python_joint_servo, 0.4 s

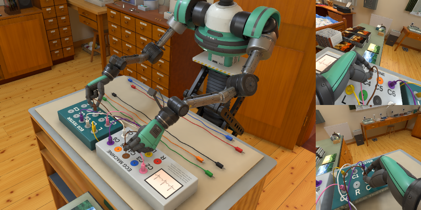R joints 37 20 -22 83 14 -53 75, 691 -172 933, 45 54 -71, 78 -62 2, 0, tips 18 36 124, 18 58 125, 7 45 62, -10 43 56, -22 42 51. L joints 57 14 -29 53 29 -41 62, 769 143 946, 39 -62 -68, -85 -53 0, 0, tips 14 -36 124, 16 -57 125, 7 -45 63, -10 -43 56, -22 -42 51. Torso joints 286. Camera 1235 738 1613, -60 -58 -55, -70 71 2
right.servo_j([0.651, 0.351, -0.384, 1.455, 0.242, -0.923, 1.315])
right.gripper.move(0.000)
right.move_thumb(0.018, 0.036, 0.124)
right.move_index(0.018, 0.058, 0.125)
right.move_middle(0.007, 0.045, 0.062)
right.move_ring(-0.010, 0.043, 0.056)
right.move_little(-0.022, 0.042, 0.051)
left.servo_j([0.991, 0.240, -0.498, 0.920, 0.514, -0.710, 1.083])
left.gripper.move(0.000)
left.move_thumb(0.014, -0.036, 0.124)
left.move_index(0.016, -0.057, 0.125)
left.move_middle(0.007, -0.045, 0.063)
left.move_ring(-0.010, -0.043, 0.056)
left.move_little(-0.022, -0.042, 0.051)
torso.move(0.286)

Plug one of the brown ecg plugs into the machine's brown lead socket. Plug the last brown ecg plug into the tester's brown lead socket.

right.servo_j([0.645, 0.348, -0.400, 1.438, 0.198, -0.903, 1.313])
right.move_thumb(0.021, 0.062, 0.113)
right.move_index(0.021, 0.034, 0.114)
right.move_little(-0.021, 0.042, 0.051)
left.servo_j([1.000, 0.228, -0.500, 0.881, 0.528, -0.722, 1.069])
left.move_thumb(0.019, -0.063, 0.112)
left.move_index(0.022, -0.031, 0.112)
